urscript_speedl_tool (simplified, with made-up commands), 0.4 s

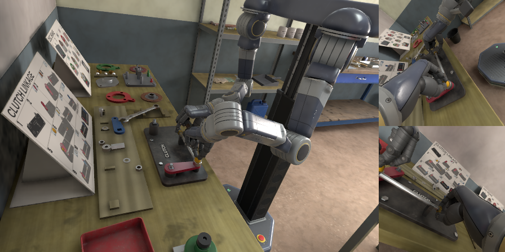R 38 483 757, -50 84 -19, -79 -54 -29, 8, tips 15 29 125, 15 61 126, 6 44 74, -10 40 66, -21 39 59. L 102 457 587, -1 100 2, 35 2 -94, 0, tips 15 -41 123, 24 -55 126, 6 -53 122, -10 -41 60, -22 -41 54. Base. Camera 527, 8 51 85, 99 -15 0

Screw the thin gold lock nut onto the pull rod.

right: speedl(in_tool([0.001, -0.001, -0.001, 0.00, 0.00, 0.00]), a=5)
right: rq_move(255)
right: set_thumb([0.002, 0.033, -0.009])
right: set_index([0.002, -0.026, -0.008])
right: set_middle([0.000, 0.000, -0.005])
right: set_ring([0.000, 0.003, -0.005])
right: set_little([0.000, 0.000, -0.003])
left: speedl(in_tool([0.000, 0.000, 0.000, 0.00, 0.00, 0.00]), a=5)
left: rq_move(254)
left: set_thumb([0.000, 0.000, 0.000])
left: set_index([0.000, 0.000, 0.000])
left: set_middle([0.000, 0.000, 0.000])
left: set_ring([0.000, 0.000, 0.000])
left: set_little([0.000, 0.000, 0.000])
set_base([0.000, 0.000, 0.000])
